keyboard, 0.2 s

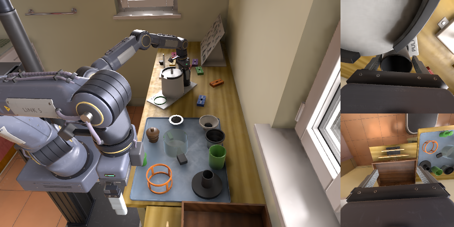R -111 430 283, 0 100 0, 7 0 100, 110. L 56 828 1367, 9 100 1, -46 3 89, 85. Base. Camera 909, -3 65 76, 100 5 0

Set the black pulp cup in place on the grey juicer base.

L> z8
